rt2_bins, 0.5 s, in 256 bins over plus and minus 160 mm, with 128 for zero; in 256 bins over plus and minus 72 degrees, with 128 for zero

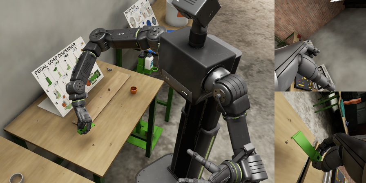R 507 -191 984, 45 10 -89, -29 95 -4, 21, tips 13 22 104, 20 55 105, 6 55 105, -8 35 48, -18 35 43. L 429 366 1350, 55 -82 16, -83 -56 -6, 81, tips 13 10 103, 18 -89 104, 3 -89 105, -11 -90 102, -24 -88 86. Base. Camera 751 587 1934, -43 -61 -67, -83 56 3

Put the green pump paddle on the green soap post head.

0 128 127 128 128 128 128 236 128 128 128 128 128 128 128 128 128 128 129 127 128 128 128 128 127 128 128 128 128 0 128 128 128 128 128 128 128 128 128 128 128 128 128 128 128 90 138 117
